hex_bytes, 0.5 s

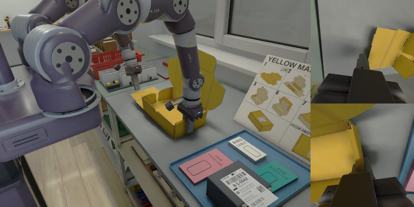R 99 516 725, -6 99 10, 53 11 -84, 13. L -129 485 1077, 16 95 -25, 51 -30 -81, 0. Base. Camera 1323, -3 48 88, 100 6 0

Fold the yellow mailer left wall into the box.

8048007FF800800800FFF80299184182A7E680CFFC800800800
